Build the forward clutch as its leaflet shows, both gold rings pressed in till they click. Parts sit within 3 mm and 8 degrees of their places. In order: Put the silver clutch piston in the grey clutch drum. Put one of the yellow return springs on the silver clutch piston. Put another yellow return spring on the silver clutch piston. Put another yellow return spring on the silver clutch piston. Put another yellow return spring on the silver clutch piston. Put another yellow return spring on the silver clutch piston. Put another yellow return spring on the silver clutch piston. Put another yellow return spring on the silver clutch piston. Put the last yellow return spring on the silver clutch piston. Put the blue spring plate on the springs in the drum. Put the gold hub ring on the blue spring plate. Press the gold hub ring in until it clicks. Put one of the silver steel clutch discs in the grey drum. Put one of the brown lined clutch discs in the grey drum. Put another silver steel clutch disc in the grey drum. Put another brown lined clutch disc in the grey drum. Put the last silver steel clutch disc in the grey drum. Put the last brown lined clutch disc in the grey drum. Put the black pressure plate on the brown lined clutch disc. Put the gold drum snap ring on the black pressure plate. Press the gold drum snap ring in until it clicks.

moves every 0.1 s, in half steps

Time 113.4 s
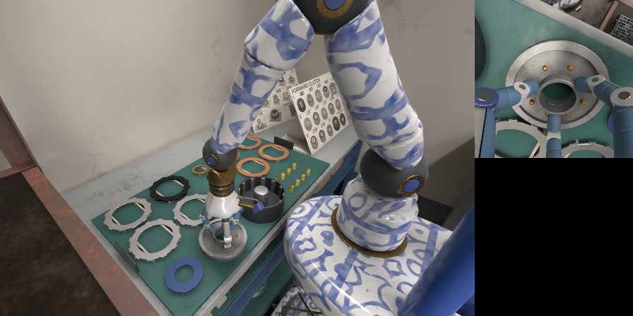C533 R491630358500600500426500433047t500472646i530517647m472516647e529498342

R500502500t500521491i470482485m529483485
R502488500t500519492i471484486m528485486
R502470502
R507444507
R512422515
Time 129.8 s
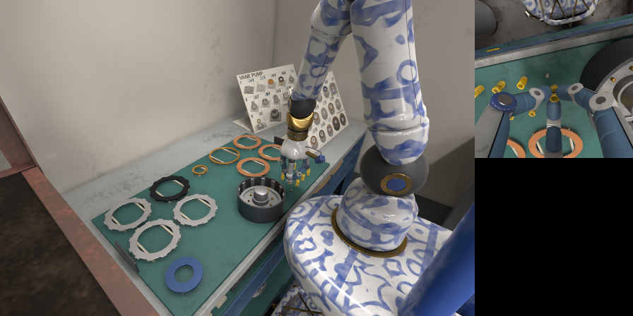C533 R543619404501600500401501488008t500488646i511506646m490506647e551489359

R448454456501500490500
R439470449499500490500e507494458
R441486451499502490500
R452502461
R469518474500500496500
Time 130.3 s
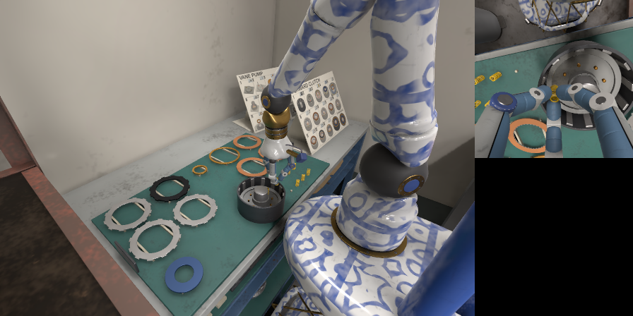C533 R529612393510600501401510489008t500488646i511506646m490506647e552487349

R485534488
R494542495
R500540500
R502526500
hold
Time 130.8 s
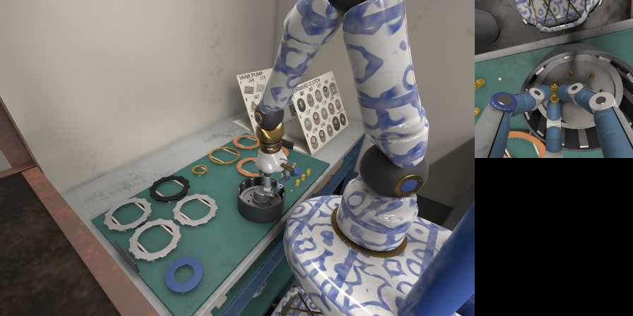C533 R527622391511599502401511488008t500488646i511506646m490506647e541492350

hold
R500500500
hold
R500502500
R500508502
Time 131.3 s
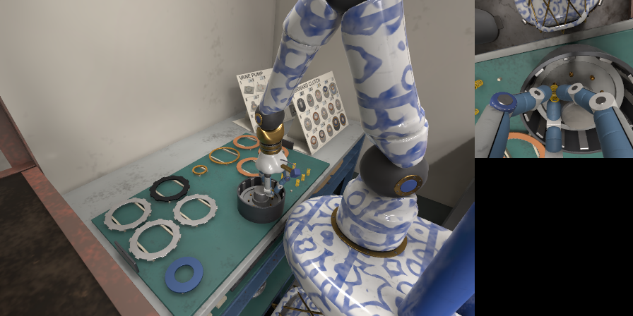C533 R527622391511599501401511488008t500488646i511506646m490506647e540492350

R498512502
R498512502
R500510500
hold
hold
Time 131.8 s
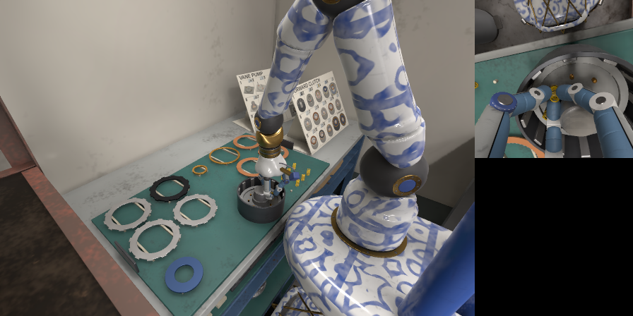C533 R527625391511599501401511488008t500488646i511506646m490506647e538493351

hold
Rt500503499i496498498m504498498
Rt500501500i499500500m501499500
Rt500499500i501500500m499500500
Rt500499500i501501500m499501500
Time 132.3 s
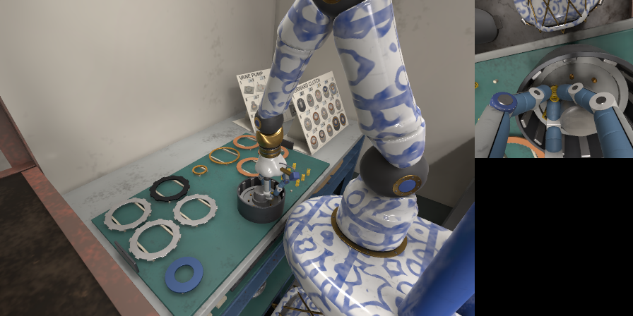C533 R527625391511599501401511488009t500488647i511506647m489506647e538493351

Rt500498500i502501500m498501500
hold
hold
Rt500499500m499501500
R500496500
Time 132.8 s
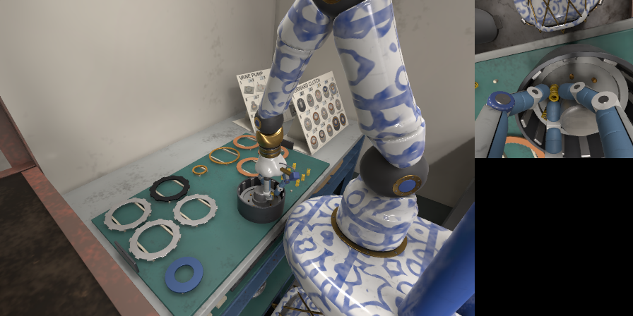C533 R527625391511599501401511488014t500486647i513507647m487507647e538493351

R500484500t500499500
R502470500
R504458504i500501500
R505456513500504500500
R513468530500516502500
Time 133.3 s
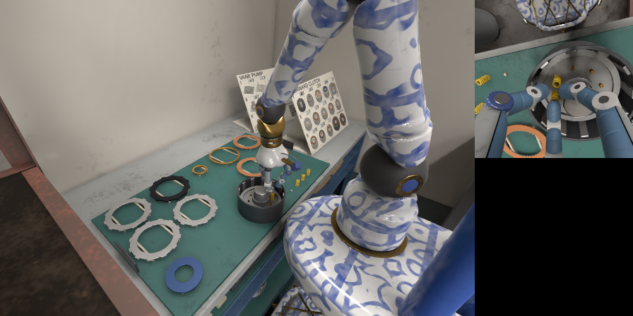C533 R528616393510599501401510489015t500485647i513508647m487508647e546489349

R519484544500528504500
R524498553502536504500
R526506555502538504500e471512523
R526510557502538504500
R526514555502538504500
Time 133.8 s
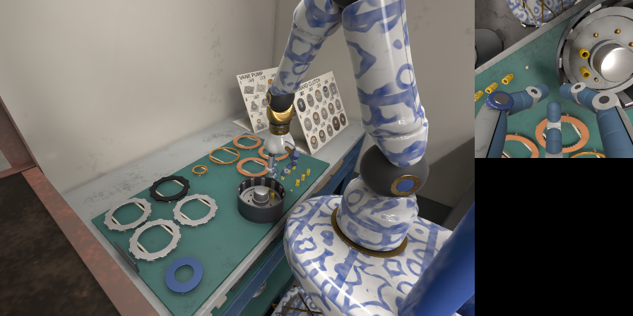C533 R534616406506600499402506521015t500485647i513508647m487508647e543491355

R526516555504538504500
R524518555504538504500
R524518555502538504500
R525518551501536506500
R520514540502530504500
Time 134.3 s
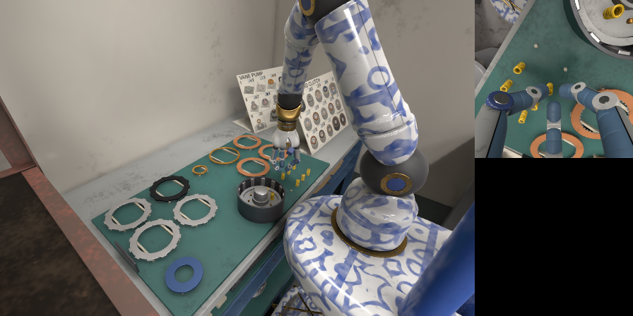C533 R540620421501600499416502554015t500485647i513508647m487508647e537497368

R513508530502522502500
R506504515
hold
R500500500502500500500
hold
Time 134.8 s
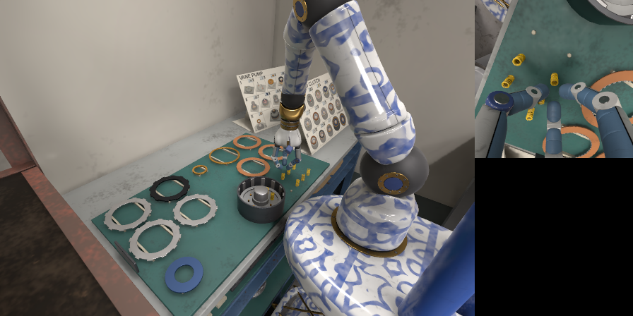C533 R542622425500600500422500563015t500485647i513508647m487508647e536498371

hold
R500508500
R500518498
R500530498
R498536500e484520522
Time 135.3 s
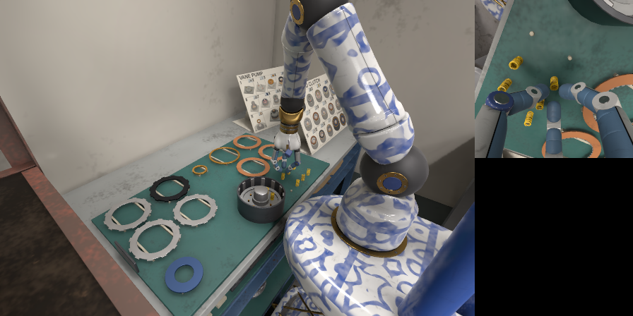C533 R542626425500600500422500562015t500485647i513508647m487508647e535500374

R498532500e486518521
R500522500e494512515
R502510498e499506508
Re500502502
hold
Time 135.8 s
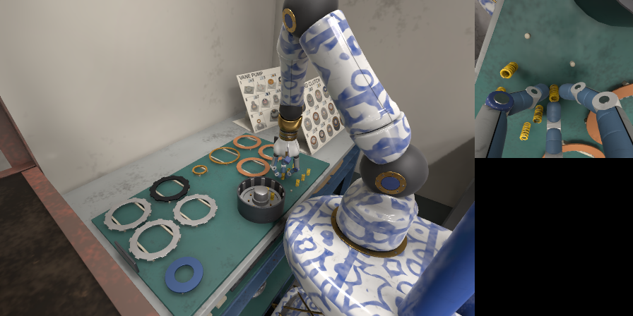C533 R542631425500600500422500562015t500485647i513508647m487508647e533503377

R500500500
Rt500503500i497498500m503498500
Rt500505500i495497500m505497500
Rt500505500m505497500
hold
Rt500503498i495497497m506497497
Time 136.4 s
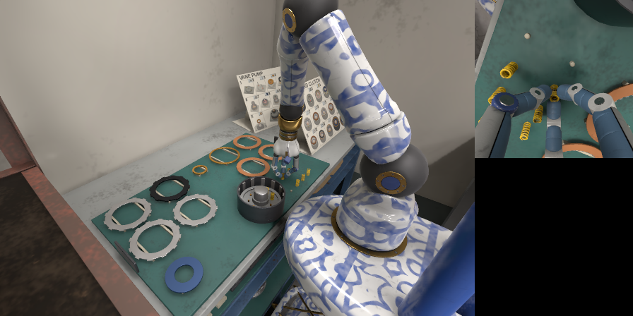C533 R542631425500600500422500562009t500488648i511507648m489506648e533503377

Rt500505497i493496495m507496495
R500498500
R500488500i494497496
R498474500t500504498i494497497
R497458492
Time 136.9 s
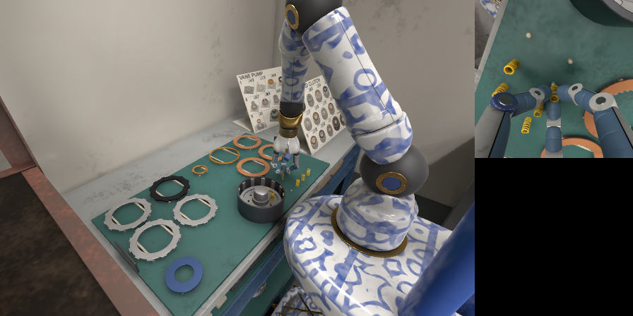C533 R542627424500600500422500562007t500488647i510506646m490506647e534501375

R494446483
R486450466498500498500
R479460451496500496500
R471464432494500495500
R465466418494500495500e526474426
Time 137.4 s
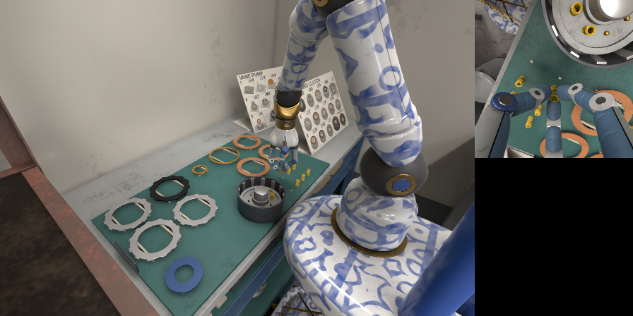C533 R536615411502600498422503562008t500488647i510506646m490506647e540493359

R460472407495498493500
R460482405495498493500
R463492414494500495500
R468498424494500495500
R476506443
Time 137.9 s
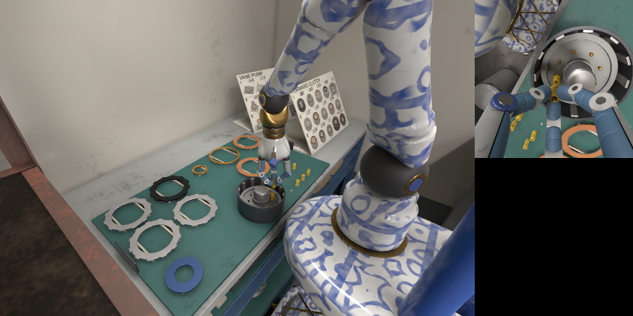C533 R527612388508600495422510562008t500488647i510506646m490506647e548489345

R484516462
R492530481498500500500
R497540494m506498497
R500538500e453520507
R502530500e465516506
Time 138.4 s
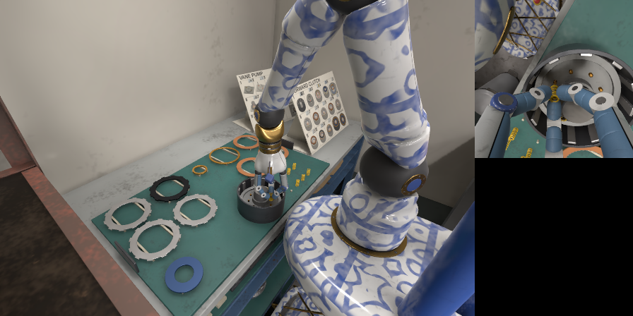C533 R525620385509599494422511562008t500489647i510506647m490506647e539492344

R500516500
hold
hold
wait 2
R502506500
R502512500
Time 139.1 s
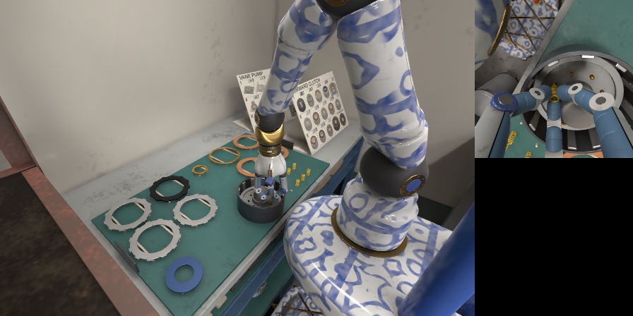C533 R525622385508599494422510561008t500489647i510506647m490506647e537493345

R500514502
R500510500
R500506500
hold
hold
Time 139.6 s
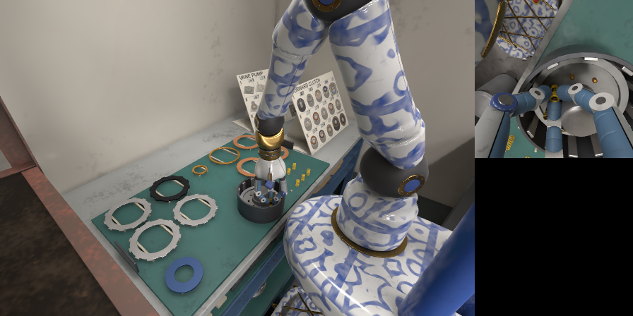C533 R525625385508599494422510562008t500489647i510506647m490506647e534494346

Rm505496497
hold
Rt500502499i497498499m503498499
Rt500501500i500499500m500501500
Rt500499500i501500500
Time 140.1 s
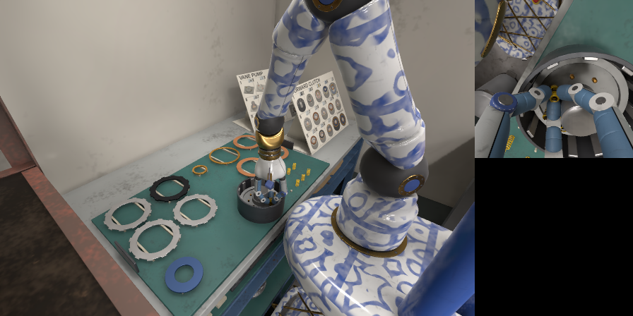C533 R525625385508599494422510562009t500488647i511506647m489506647e534494346

Rt500498500i501501500m499501500
Rt500497499i502501499m498501499
Rt500498500
Ri501501500m498501500
Rt500499500
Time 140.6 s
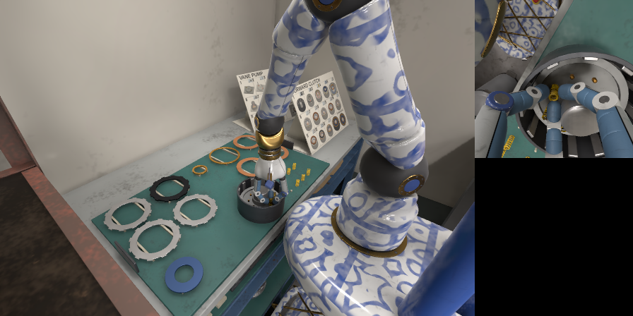C533 R525625385508599494422510562014t500485647i513507646m487508646e534494346

R500492500
R500480500
R502466502
R504454504
R513458513500502500500
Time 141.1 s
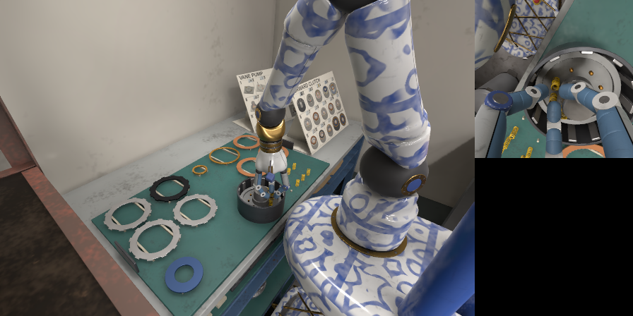C533 R526618385508599494422510562015t500484646i513508647m487508647e542491344

R525474525502506500500
R538490542502510502500
R552502558504514504500
R565512569506516505500e488508539
R572520576506518503500
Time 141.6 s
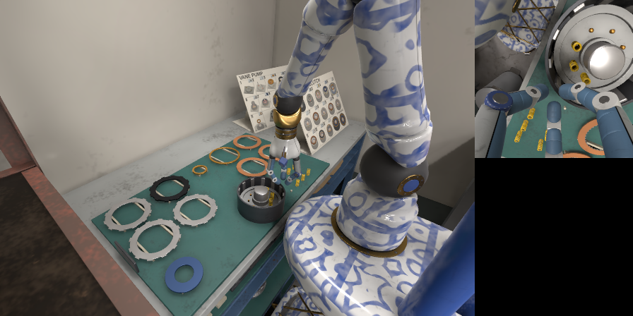C533 R538616398504600495428506569015t500484646i513508647m487508647e545490351

R570526576506518503500
R567526572508518505500
R554520556506514503500
R536514538504510502500
R518508520
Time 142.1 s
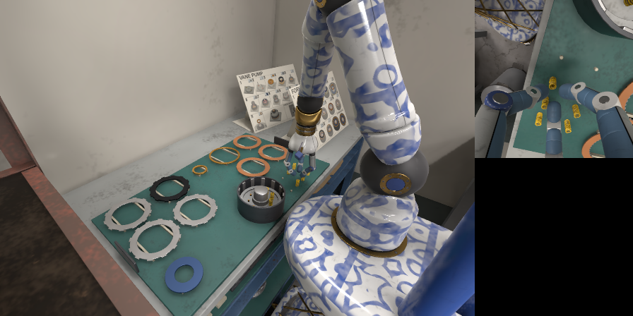C533 R553621414500600499439501579015t500484646i513508647m487508647e542494367

hold
hold
R500500500
hold
R500504500
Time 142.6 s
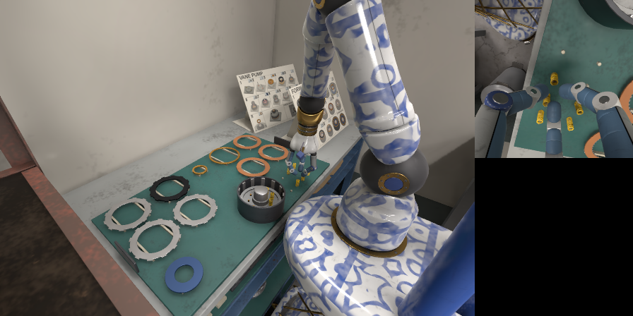C533 R554622415500600500439500579015t500484646i513508647m487508647e543494368

R498512498
R498524498
R498536500
R500536500
R500526500
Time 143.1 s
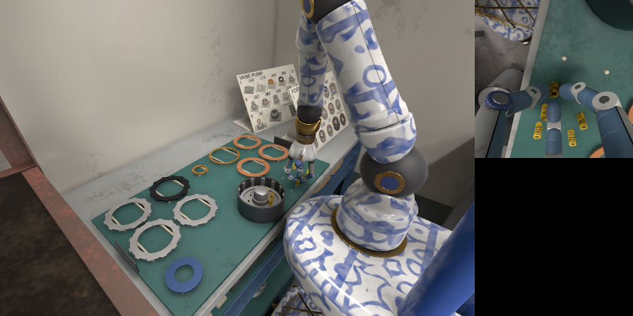C533 R553630415500600499439501579015t500484646i513508647m487508647e540497374

R500514498
R500506498
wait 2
Rt500502500i497498500m503498500
Rt500505500i495497500m504497500
Rm505497500
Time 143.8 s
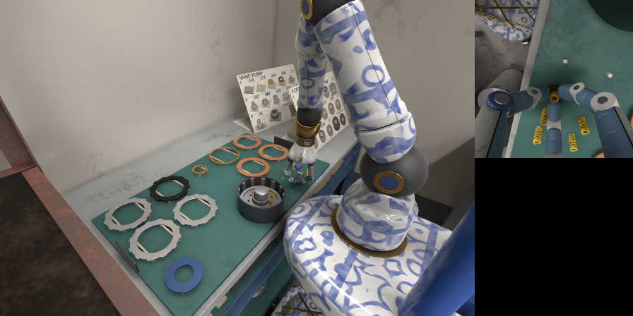C533 R553631415500600500439500579011t500486646i511507647m489507647e540498376

Rt500505500i495497500m505497500
Rt500502498i496497497m504497497
Rt500504497i493496495m507496495
R500498502
R500488502i494497497m506497497e494498485
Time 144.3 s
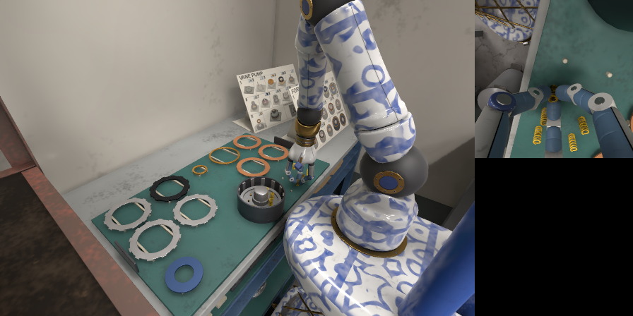C533 R553631415500600500439500579007t500488646i510505646m490506647e540498376

R498476500e497490474
R492460495
R487448491
R474450483
R458458475500500502500
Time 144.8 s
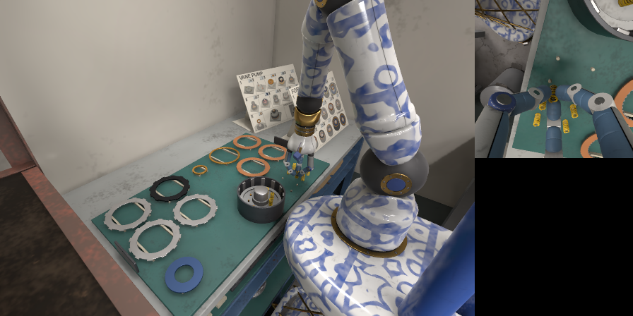C533 R550620413500600500439500579008t500488646i510505647m490506647e543493364

R441462465500502504500
R430466458499502506500
R419474451499500506500
R413482448499500508500e512492459
R411490446497500508500
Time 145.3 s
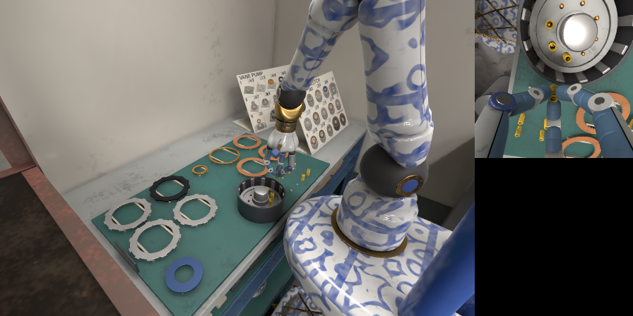C533 R530612401495600500440497580008t500488646i510505647m490506647e549488350

R415496447497500508500
R425498454
R440500463499500506500
R456510475
R471520485500500504500
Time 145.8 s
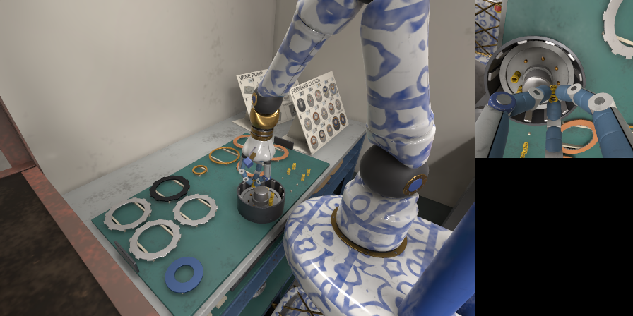C533 R512612390491600499440495580008t500488646i510505647m490506647e545489344

R485532490
R496540498
R500536500
R500526500
R500514500i494498497m506496496
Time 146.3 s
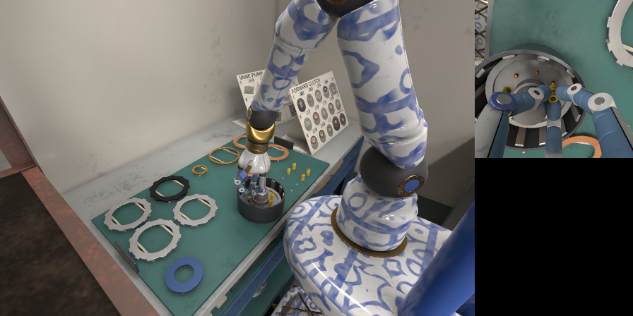C533 R510621389490599499440495580008t500488646i510505647m490506647e537493347

hold
hold
hold
R502506500
R502512500
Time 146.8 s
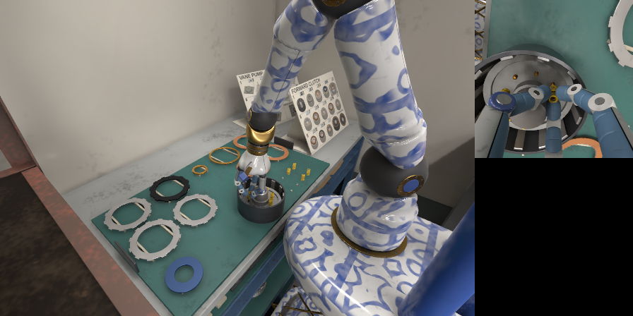C533 R510622389490599499440494580008t500488646i510506647m490506646e536494347

R500512498
R500510498
hold
hold
hold
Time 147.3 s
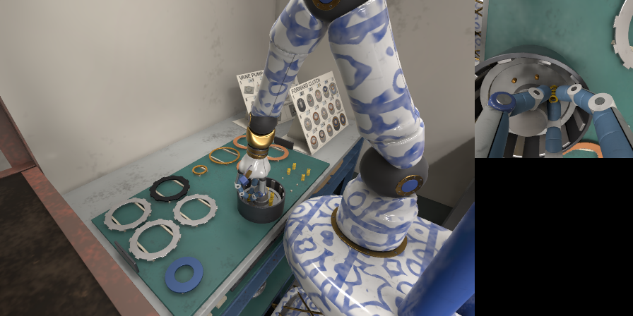C533 R510625389490599499440495580008t500488646i510506646m490506646e535494348

Rt500502500i497499499m503498499
Rt500499500i499500500m500499500
Ri501500500m499500500
Rt500498500i502501500m499501500
Rm499501500
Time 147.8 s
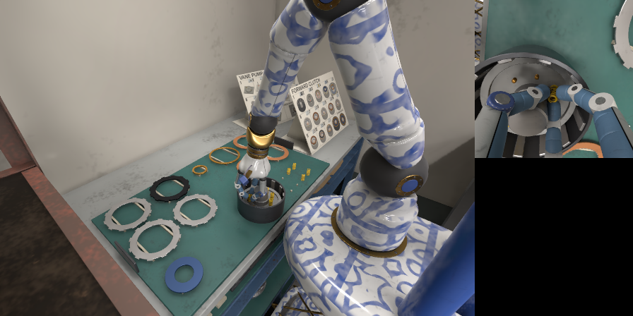C533 R510625389490599499440495580011t500486647i510506647m488507647e535494348

Rt500499500
Rm499500499
Rt500500499i502502500
R500494500
R500482500i503502500
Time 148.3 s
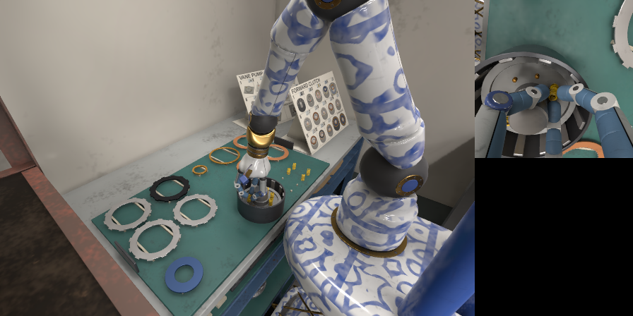C533 R510624389490599499440495580013t500485646i511507646m487507646e535494348

R500470502
R502458504i501500500e528486481
R509458511500502500500
R520472520498506498500
R532484536498512496500t500500501m500501501
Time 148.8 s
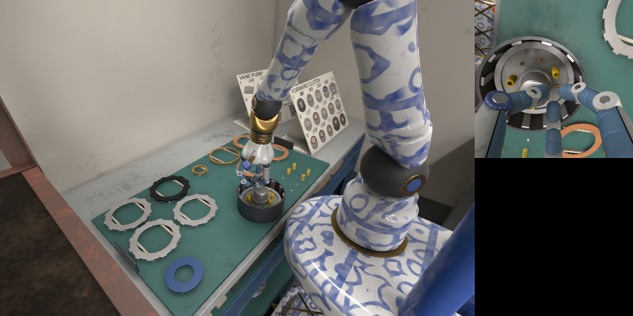C533 R513615393490599499443495582014t500485646i513508646m487507646e542490345

R543494549500516496500t500499501
R552502560500520496500
R563508571501524494500
R566512576499526494500e465520541
R568514576499526494500e463526548
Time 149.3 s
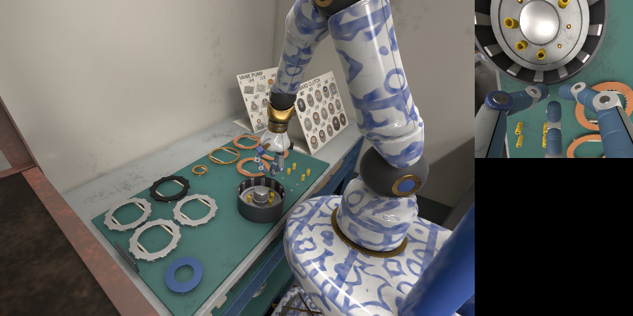C533 R529616410494600499461498592015t500485647i513508646m487508647e538493354

R568518576501526494500e466528557
R568520578501526494500e469532565
R565518571501524494500e475534566
R559516565501522494500
R545514551500518496500
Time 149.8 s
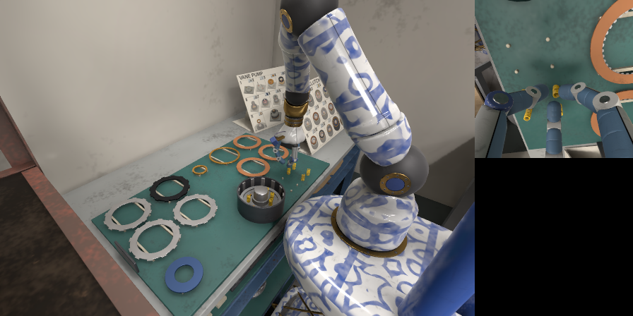C533 R547621429499600499483501599015t500485647i513508646m487508647e531502371

R529510533502512496500
R516504516502506498500
hold
R502500502
hold
hold
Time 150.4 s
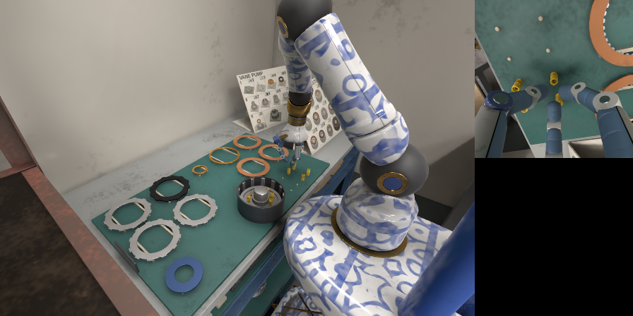C533 R550622433500600500487500599015t500485647i513508646m487508647e530504376

R498506498
R498516498
R498530500
R498538500
R498532498
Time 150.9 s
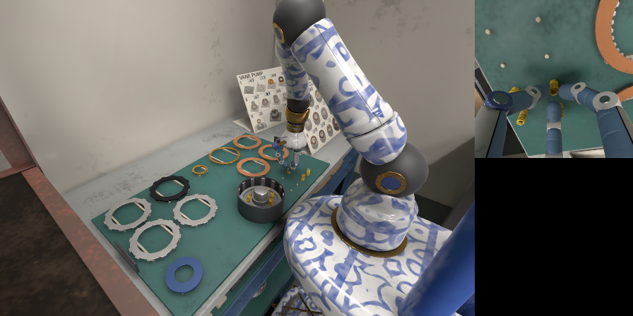C533 R549629433500600500487500599015t500485647i513508646m487508647e529507380

R498522498
R500510500
hold
hold
hold
Rt500505500i497498501m505497500
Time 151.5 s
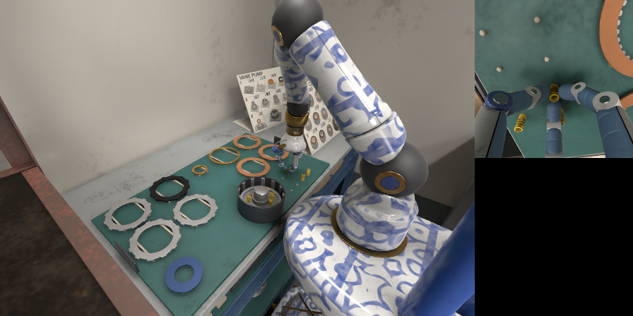C533 R549631433500600500487500599014t500485647i513508646m487508647e529508381

hold
Rt500505500i496497500m505497499
Rt500501500i498498499m502498499
Rt500504497i493496496m506496496
hold
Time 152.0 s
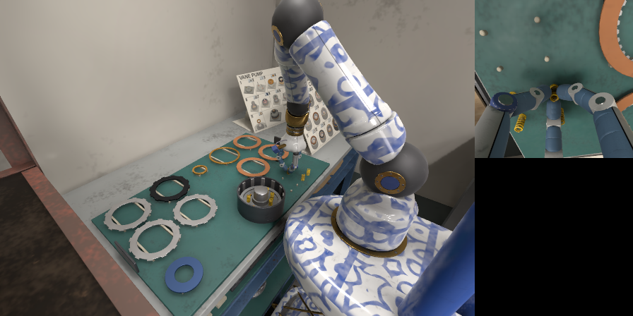C533 R549631433500600500487500599008t500488647i511506647m490505647e529508381

R500494500t500505497
R500480500i494497497m506498497
R496464496e499486472
R491452487
R485452472498500500500
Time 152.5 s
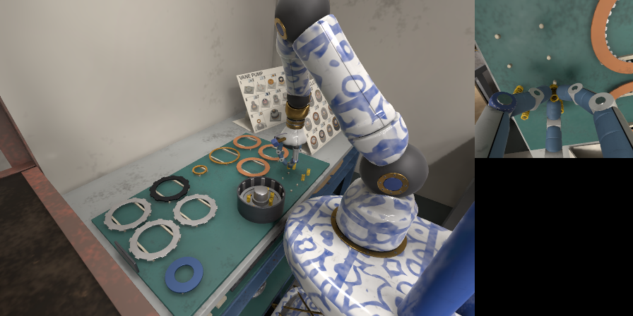C533 R548622431500600500487500599007t500488646i511506647m491505647e529505375

R476464457496500500500
R466474442496502498500
R456476425494502497500
R449474412494500499500e513472419
R446474408494500499500e519474418
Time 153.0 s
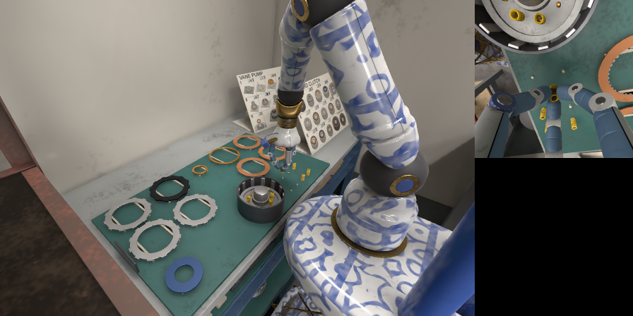C533 R537615411501600496488504599007t500488646i511506647m491505647e532497357

R444478405492500499500e525476420
R446482406492500499500e528482429
R448488408494500501500e529488439
R451496414494500501500
R461502431494500499500
